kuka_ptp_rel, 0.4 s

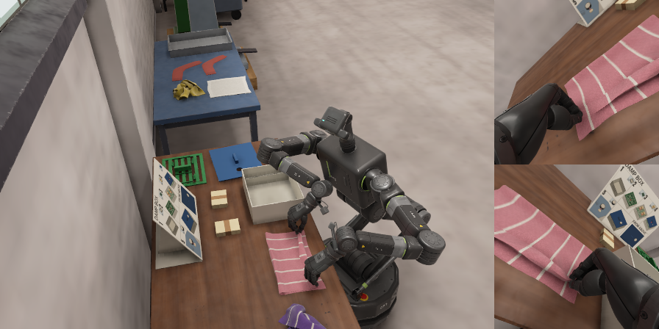R joints 123 -7 -95 101 77 -102 127, 431 105 35, 1 0 -100, 93 -38 1, 0, tips 15 38 126, 21 51 126, 4 48 126, -13 47 122, -28 49 109. L joints 86 76 -59 110 83 -66 12, 526 341 35, 2 -1 -100, -93 38 -2, 0, tips 11 -43 124, 17 -49 125, 4 -50 125, -13 -47 122, -28 -49 109. Torso joints 134. Base. Camera 1220 1210 1356, -38 -72 -58, -86 51 -7

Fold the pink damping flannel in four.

R: PTP_REL {A1 0.42, A2 0.46, A3 1.17, A4 -0.29, A5 0.88, A6 -0.37, A7 -0.84}
L: PTP_REL {A1 0.97, A2 -0.09, A3 0.61, A4 -0.02, A5 0.71, A6 -2.13, A7 -0.05}
L: SET_thumb({thumb_x -2.8, thumb_y 21.7, thumb_z 8.2})
L: SET_index({index_x 2.2, index_y -14.0, index_z 5.6})
L: SET_middle({middle_x -1.1, middle_y -4.1, middle_z 2.2})
L: SET_ring({ring_x 0.0, ring_y -3.6, ring_z 0.1})
L: SET_little({little_x 0.9, little_y -3.0, little_z 0.0})
